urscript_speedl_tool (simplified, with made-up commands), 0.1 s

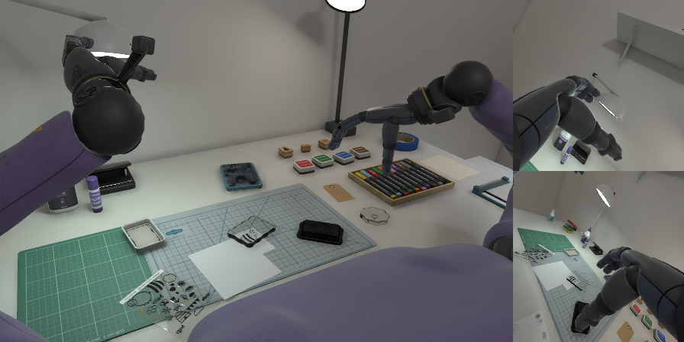R 192 301 659, -32 95 -5, -83 -25 50, 83, tips 17 -11 104, 26 92 107, 7 92 107. L -201 130 595, 20 15 97, 93 30 -23, 83, tips 17 11 104, 26 -92 107, 7 -92 107. Camera 535, 1 45 89, 100 -2 0

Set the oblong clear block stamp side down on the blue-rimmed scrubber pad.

right: speedl(in_tool([0.001, 0.001, 0.014, 0.00, -0.13, -0.13]), a=5)
right: rq_move(0)
right: set_thumb([0.000, 0.000, 0.000])
right: set_index([0.000, 0.000, 0.000])
right: set_middle([0.000, 0.000, 0.000])
left: speedl(in_tool([0.000, 0.000, 0.000, 0.00, 0.00, 0.00]), a=5)
left: rq_move(0)
left: set_thumb([0.000, 0.000, 0.000])
left: set_index([0.000, 0.000, 0.000])
left: set_middle([0.000, 0.000, 0.000])
